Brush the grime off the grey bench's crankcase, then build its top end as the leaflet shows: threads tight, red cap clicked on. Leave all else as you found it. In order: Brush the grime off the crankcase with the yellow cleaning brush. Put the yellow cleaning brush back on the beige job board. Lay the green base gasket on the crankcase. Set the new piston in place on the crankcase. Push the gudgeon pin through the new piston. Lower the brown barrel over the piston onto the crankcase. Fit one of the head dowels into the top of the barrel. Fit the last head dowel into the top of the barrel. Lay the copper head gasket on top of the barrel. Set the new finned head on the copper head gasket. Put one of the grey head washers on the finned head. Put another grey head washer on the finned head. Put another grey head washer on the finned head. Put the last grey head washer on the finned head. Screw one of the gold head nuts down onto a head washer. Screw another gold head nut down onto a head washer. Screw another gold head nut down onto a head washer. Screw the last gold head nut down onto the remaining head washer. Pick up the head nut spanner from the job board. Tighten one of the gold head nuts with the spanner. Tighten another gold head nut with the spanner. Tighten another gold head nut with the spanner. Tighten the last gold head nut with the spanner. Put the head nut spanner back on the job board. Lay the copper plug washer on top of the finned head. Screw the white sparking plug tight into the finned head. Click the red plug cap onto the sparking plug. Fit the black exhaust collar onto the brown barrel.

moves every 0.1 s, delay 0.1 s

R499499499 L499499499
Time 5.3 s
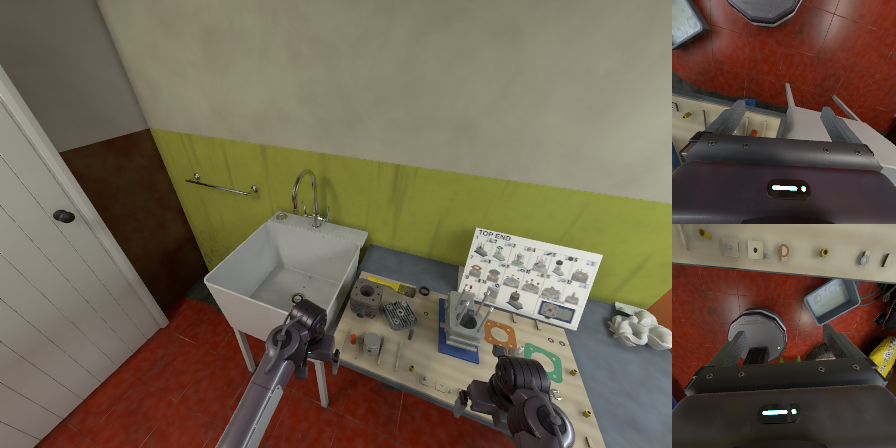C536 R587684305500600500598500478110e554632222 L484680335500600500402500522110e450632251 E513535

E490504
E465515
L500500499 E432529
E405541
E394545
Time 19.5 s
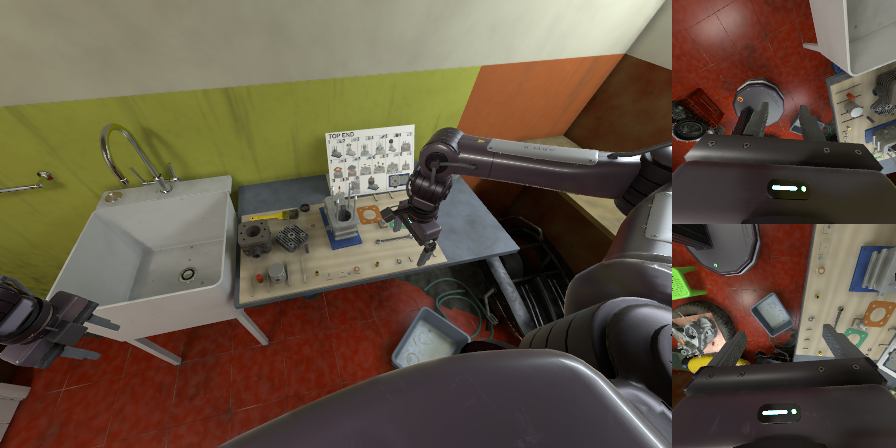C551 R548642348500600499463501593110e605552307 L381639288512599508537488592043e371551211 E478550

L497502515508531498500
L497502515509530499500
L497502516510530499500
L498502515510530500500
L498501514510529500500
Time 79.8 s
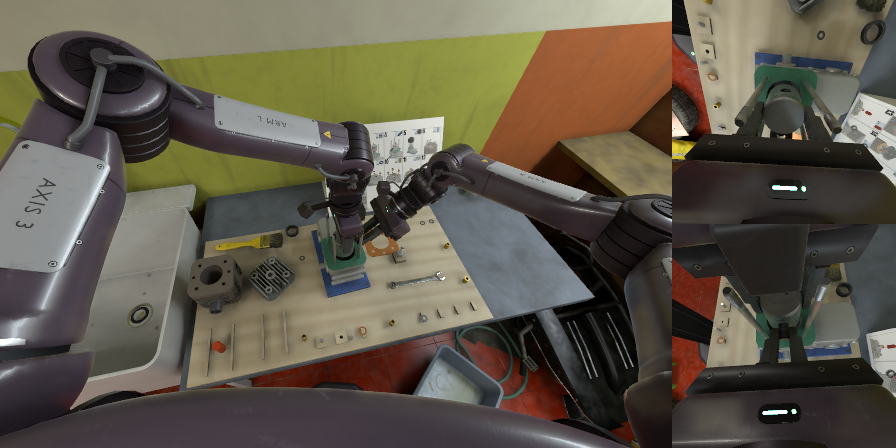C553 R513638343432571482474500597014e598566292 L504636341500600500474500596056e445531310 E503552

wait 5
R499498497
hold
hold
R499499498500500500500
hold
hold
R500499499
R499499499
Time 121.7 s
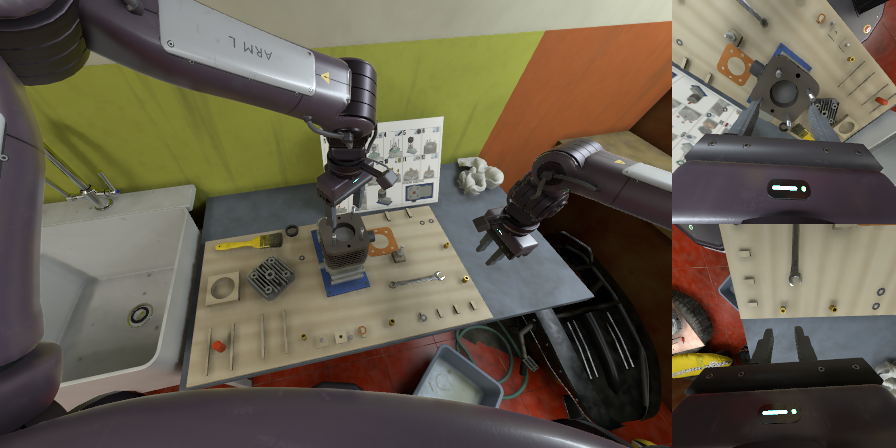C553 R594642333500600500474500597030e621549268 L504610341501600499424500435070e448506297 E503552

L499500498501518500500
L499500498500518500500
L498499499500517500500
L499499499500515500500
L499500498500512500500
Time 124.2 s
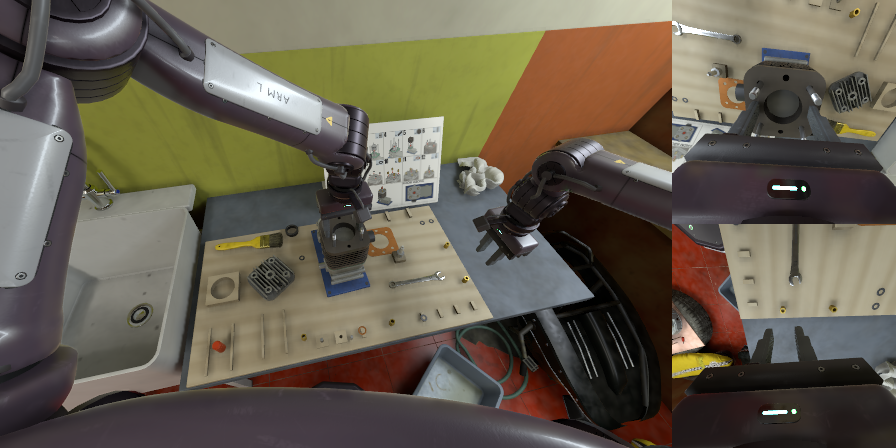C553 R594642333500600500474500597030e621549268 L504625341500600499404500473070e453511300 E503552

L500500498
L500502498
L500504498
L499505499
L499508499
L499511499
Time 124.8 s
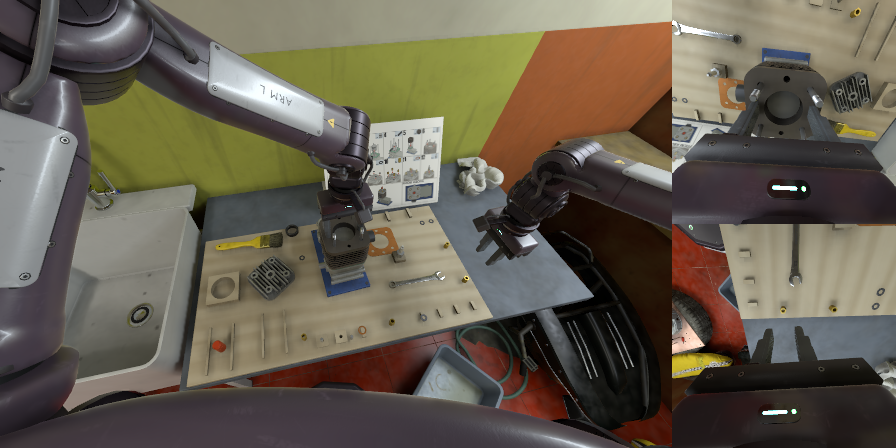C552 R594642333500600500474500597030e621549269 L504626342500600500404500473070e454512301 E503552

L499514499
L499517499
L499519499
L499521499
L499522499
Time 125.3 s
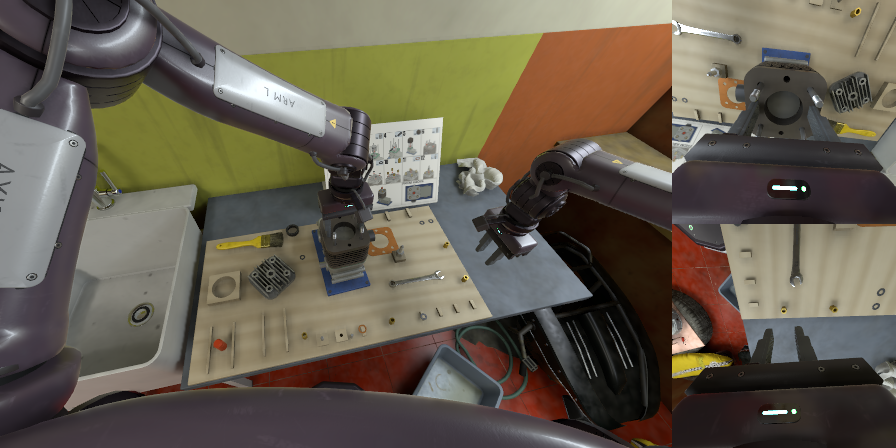C552 R595642334500600500474500597030e621550271 L505626343500600500404500473070e454513303 E503552

hold
hold
L499516499
L499509499
L498494499
L498478499
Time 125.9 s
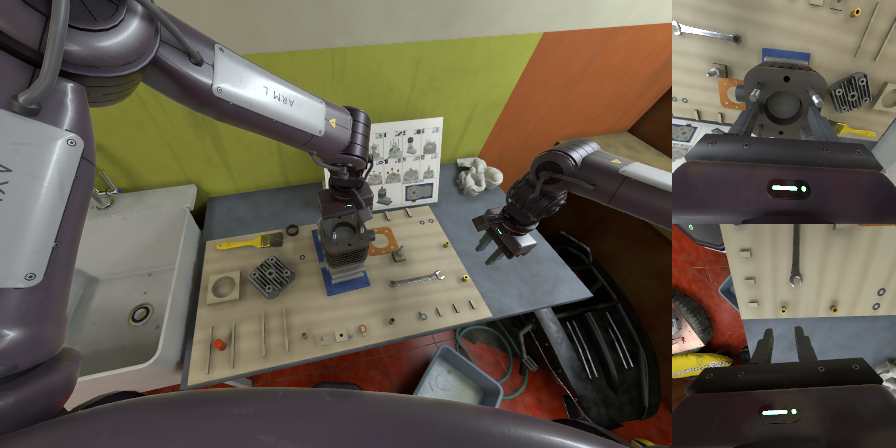C552 R595642334500600500474500597030e621550270 L504625342500600499404500473070e453511301 E503552

L498463497
L496458491501501500460
L492464476500502500460
L489476464500503500460
L488502459500504500500
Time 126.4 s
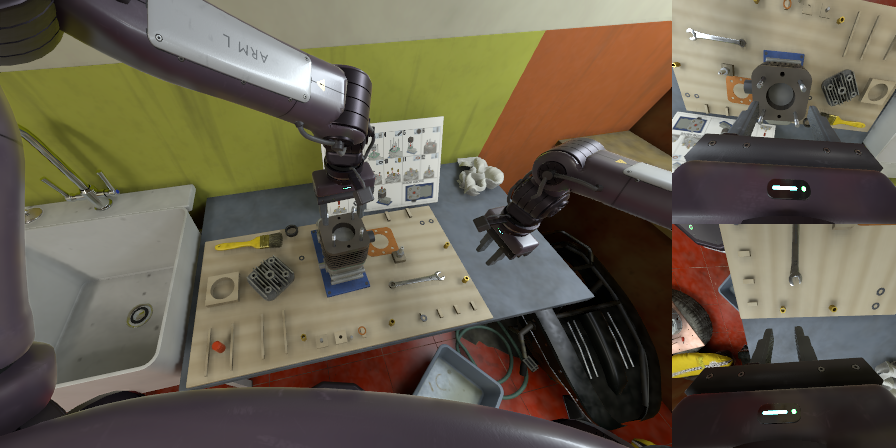C553 R594641333500600500474500597030e621549268 L502608335500600500403500475070e445499291 E503552

L488526461499505500460
L490541465499505500472
L491547468500505500500
L491549469500504500500
L491548469500504500500
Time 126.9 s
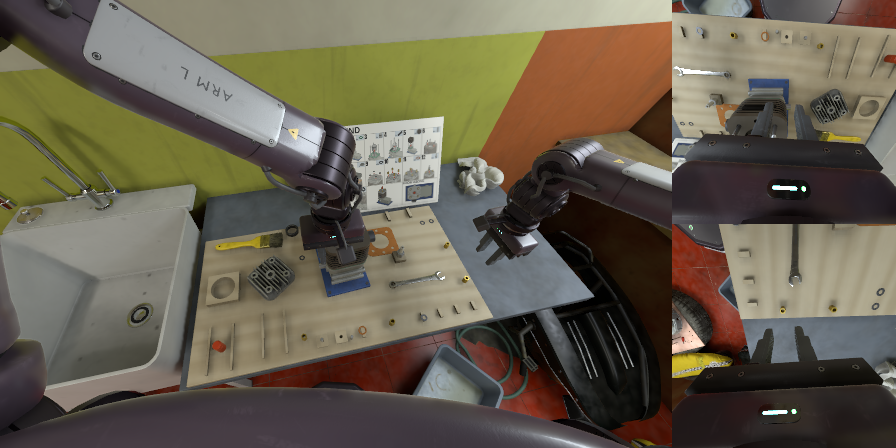C553 R594642333500600499474500597030e621549268 L497626315500600500401500484029e444505297 E503552

L491548469500504499500
L491548470500504499500
L491547470500505500500
L491546471500505500500
L492541474500504500500
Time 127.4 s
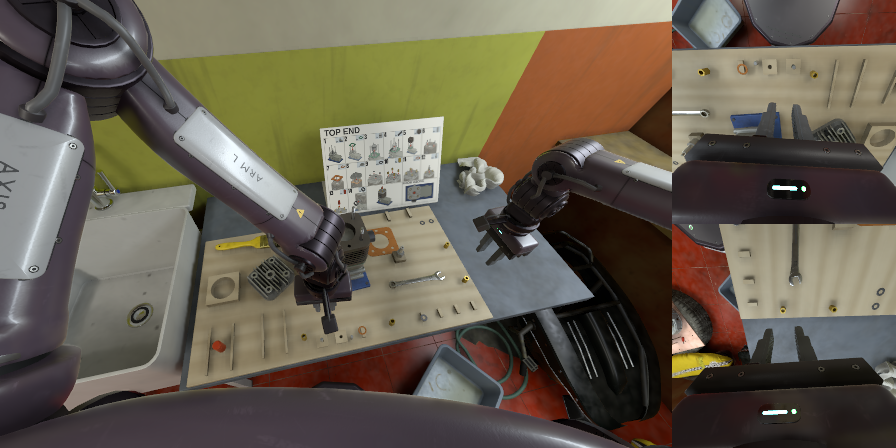C553 R594641333500600500474500597030e621549268 L493650301500600499400500492023e450518305 E503552

L493534478
L495523485500502500500
L497513490
L498506495
hold
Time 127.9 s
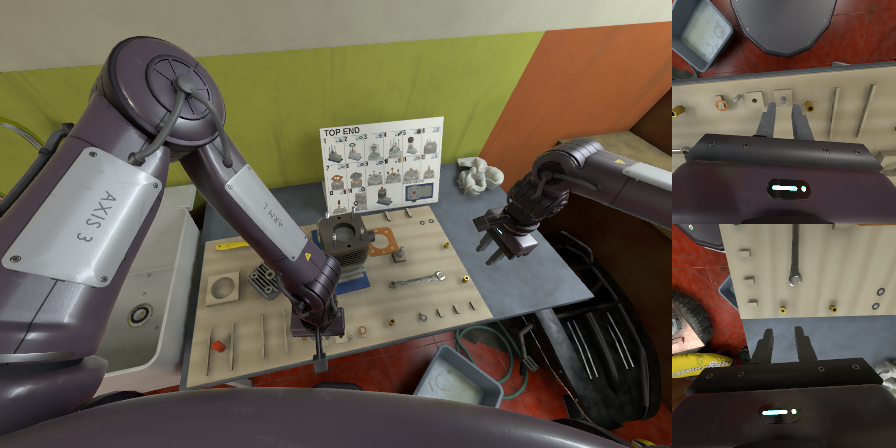C553 R594642333500600500474500597030e621549268 L490667290500600499400500497023e456533309 E503552

hold
hold
L500504500501500499500
L501510500502500500500e501513503
L501513499e500517504
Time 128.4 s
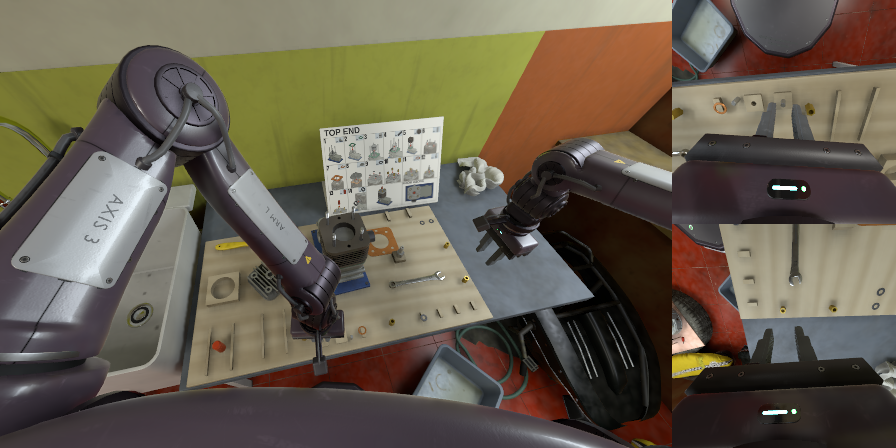C553 R594642333500600500474500597030e621549269 L490669291500600500400500497023e457535310 E503552

L500512499e497516504
L498507499e495510503
Le498503501
hold
hold
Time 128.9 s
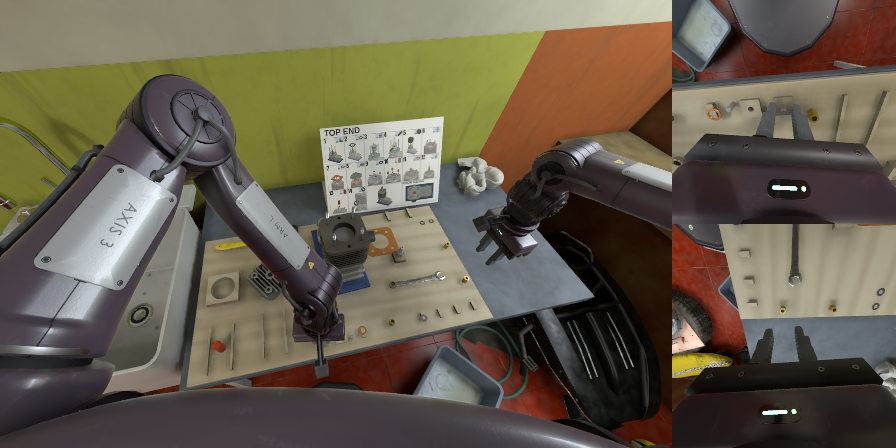C553 R594642333500600500474500597030e621549268 L490673290500600501400500497023e456540311 E503552

L500499499500500499478
hold
L499500500500500500500
hold
hold
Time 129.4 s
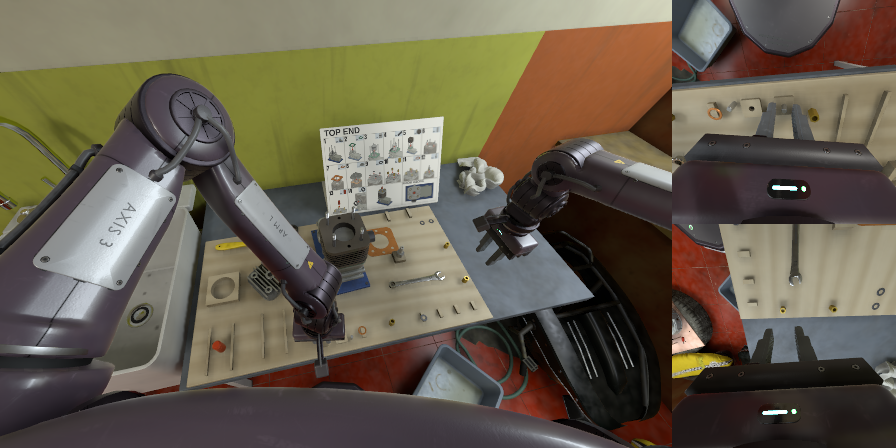C553 R594642333500600500474500597030e621549268 L490673290500600500400500497013e456540311 E503552

hold
hold
hold
hold
hold
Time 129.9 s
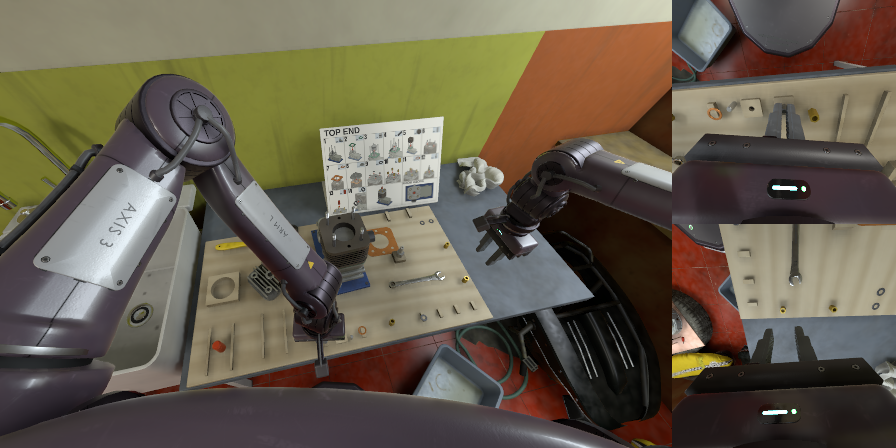C553 R594642333500600500474500597030e621549269 L490673290500600500400500497006e456540311 E503552

L499493499
L499484500
L501472504500499500500
L504462510500497500500
L507453519500495500500
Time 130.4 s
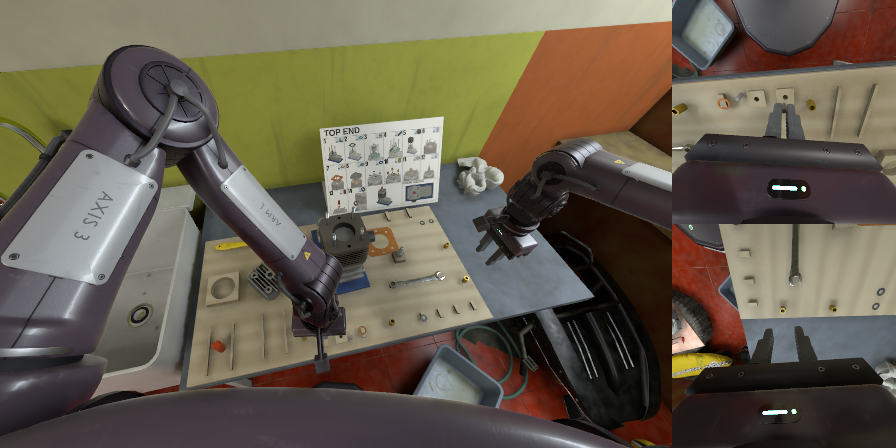C553 R594642333500600500474500597030e621549268 L491664292501600500400501495006e454534310 E503552

L509448525500493500500
L510447528500492500500
L511447528500492500500
L511446528499493500500
L511447528499493500500
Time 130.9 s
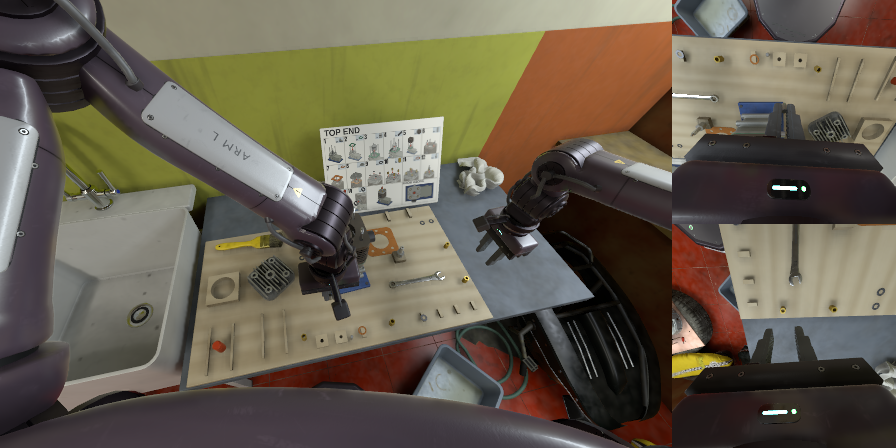C553 R594642333500600500474500597030e621549268 L497635307501600500402501482007e444513303 E503552

L511448529500492500500
L511450530500492500500
L513463532500493500500e509489492
L513478534500494500500e517497498
L510490527500496500500
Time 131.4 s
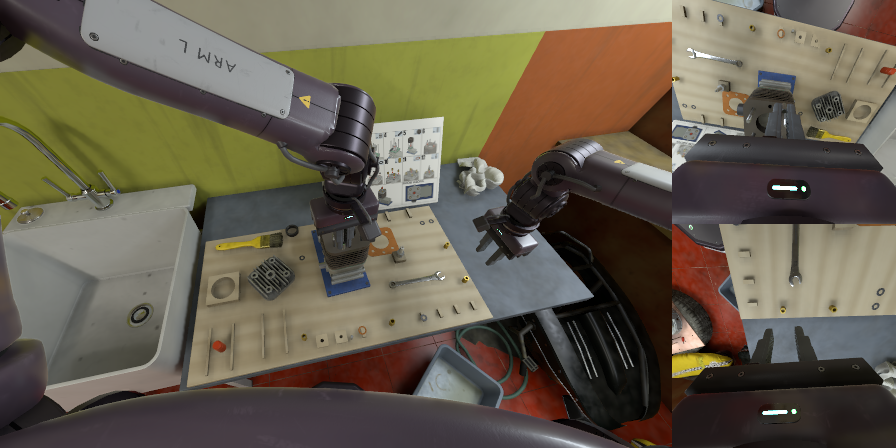C553 R595642333500600500474500597030e621549269 L505609326501600500405500467007e443502295 E503552

L506497517
L502500507501499499500
L499500501
hold
hold
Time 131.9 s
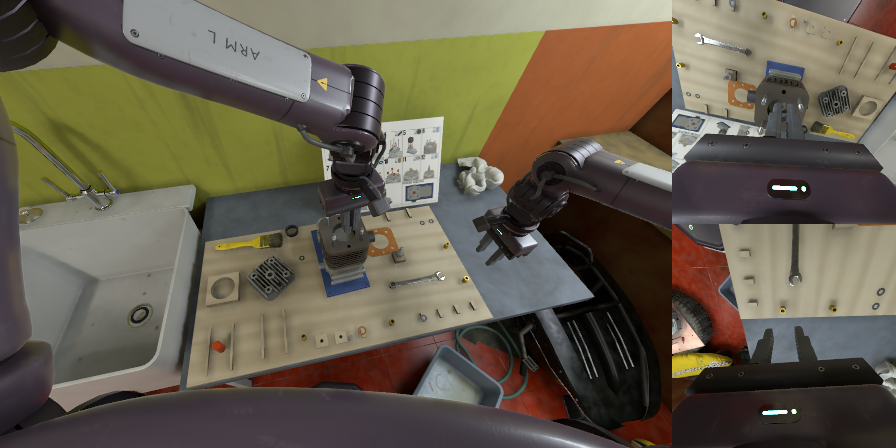C553 R594642333500600500474500597030e621549268 L506608331501600500406501465007e445503295 E503552

hold
hold
hold
L499500498
hold
hold
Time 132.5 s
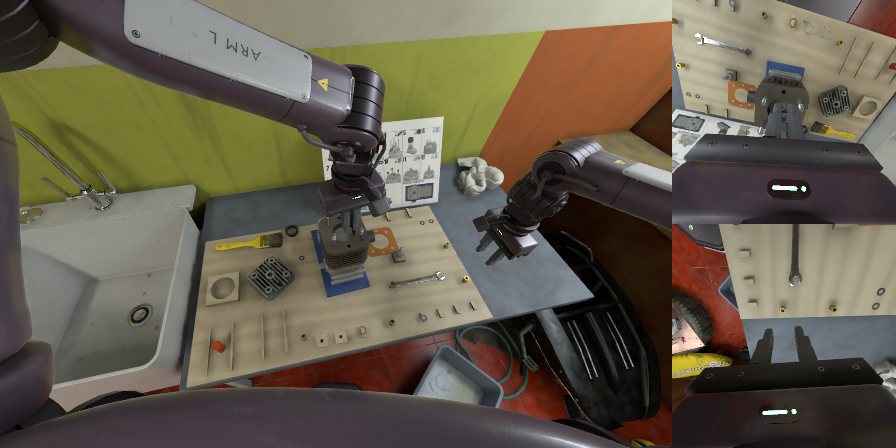C553 R594642333500600500474500597030e621549268 L507609331501600500406501465007e445503295 E503552

hold
L499506499
L499514499500500501500
L500520499
L500523499
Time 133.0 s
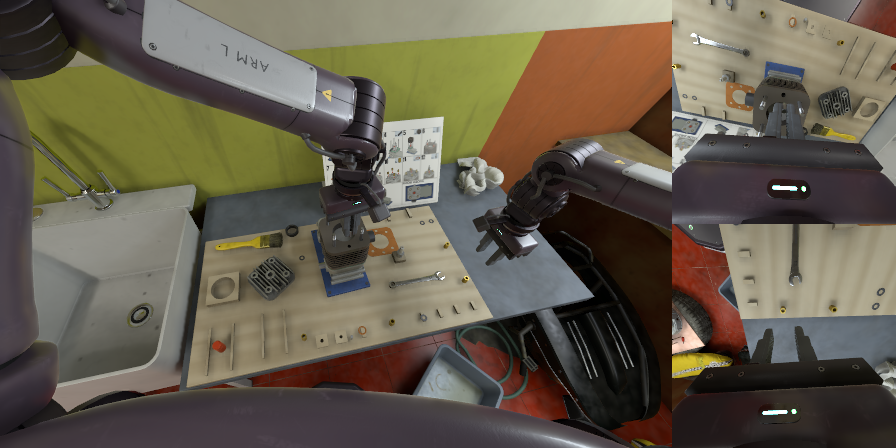C553 R594642333500600500474500597030e621549268 L507613331500600500406500465007e447505297 E503552

L499521499501500500500
L499515499
L499508499
hold
hold
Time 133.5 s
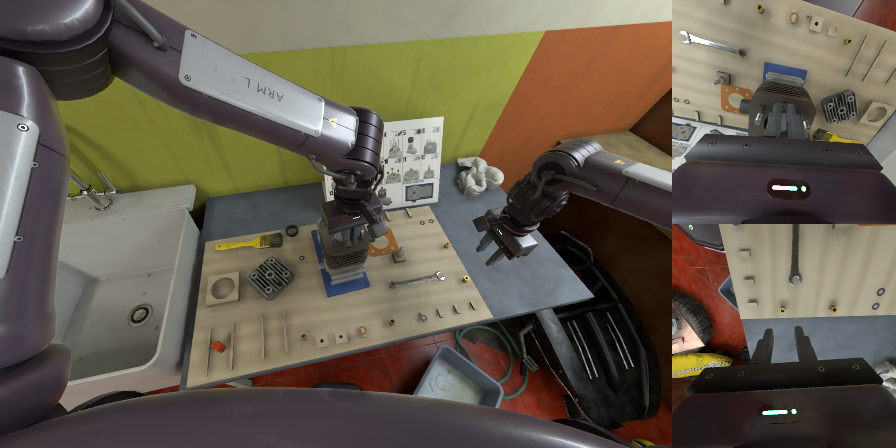C553 R594642333500600500474500597030e621549268 L507622331500600500406500465007e449510300 E503552

hold
hold
hold
L498498499
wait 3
L499500498
L499501498
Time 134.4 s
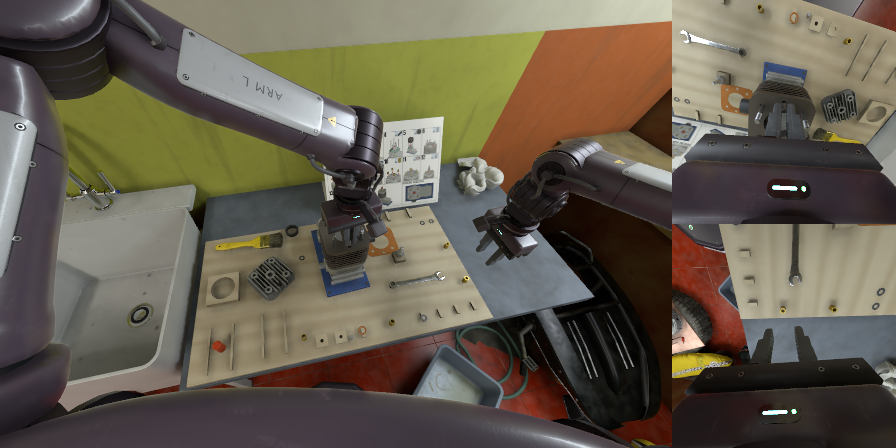C553 R594642333500600500474500597030e621549268 L507621331500600501406500465007e449510300 E503552

hold
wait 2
L499500499
L499502499
L499504500
L499505500
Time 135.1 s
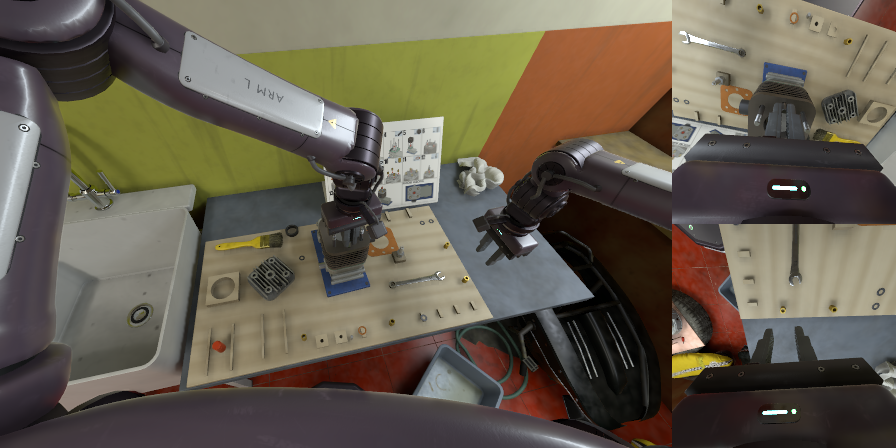C553 R594642333500600500474500597030e621549268 L507623331500600500406500465007e449511301 E503552

L499505499
L499507499
L499508499
L498509499
L498511499
